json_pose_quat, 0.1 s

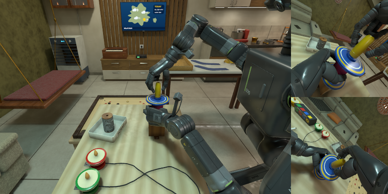R 459 -41 248, 0 -1 -100, 93 37 0, 33, tips 15 23 124, 24 71 125, 7 70 125, -10 40 66, -21 39 59. L 461 -36 141, -2 -93 -37, -100 2 0, 49, tips 15 -13 124, 24 -77 125, 7 -77 125, -11 -43 56, -22 -42 51. Base. Camera 422 574 537, 13 -87 -47, -99 -15 0
{"right": {"position": [0.459, -0.041, 0.248], "rotation": [0.003, 0.562, 0.827, -0.001], "gripper": 0.033, "thumb": [0.015, 0.023, 0.124], "index": [0.024, 0.071, 0.125], "middle": [0.007, 0.070, 0.125], "ring": [-0.010, 0.040, 0.066], "little": [-0.021, 0.039, 0.059]}, "left": {"position": [0.461, -0.036, 0.141], "rotation": [0.400, 0.579, -0.593, 0.390], "gripper": 0.049, "thumb": [0.015, -0.013, 0.124], "index": [0.024, -0.077, 0.125], "middle": [0.007, -0.077, 0.125], "ring": [-0.011, -0.043, 0.056], "little": [-0.022, -0.042, 0.051]}, "base": [0.000, 0.000, 0.000]}

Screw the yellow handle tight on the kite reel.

{"right": {"position": [0.460, -0.043, 0.248], "rotation": [-0.001, 0.381, 0.925, 0.001], "gripper": 0.014, "thumb": [0.015, 0.034, 0.124], "index": [0.024, 0.061, 0.125], "middle": [0.006, 0.060, 0.125]}, "left": {"position": [0.461, -0.037, 0.139], "rotation": [0.400, 0.580, -0.593, 0.390], "gripper": 0.034, "thumb": [0.015, -0.034, 0.121], "index": [0.023, -0.067, 0.123], "middle": [0.006, -0.066, 0.122]}}
